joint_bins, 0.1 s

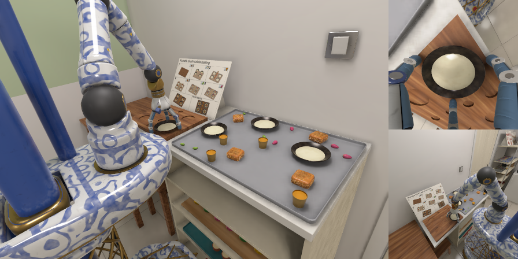R joints -64 33 -29 125 30 26 -99, 363 228 36, 6 -1 -100, -35 94 -3, 134, tips 0 -75 147, 65 38 146, -65 37 147. Torso joints 586. Base. Camera -90 -569 460, 54 70 -46, 75 -65 -11

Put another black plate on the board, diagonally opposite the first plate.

125 124 125 128 125 131 131 242 128 128 128 129 128 128 127 129 127 128 128 128 128
